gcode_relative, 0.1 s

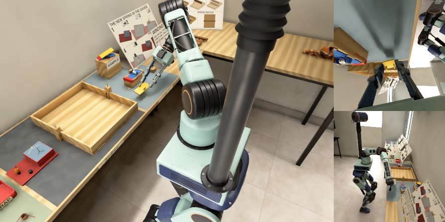R 431 -298 74, 20 74 -64, -97 7 -22, 39. Base. Camera -118 492 732, 36 -65 -67, -87 -48 0

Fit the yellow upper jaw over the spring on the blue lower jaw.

G91 G1 X1.2 Y0.9 Z7.2 A-3.1 B-8.4 C5.3 S35.8
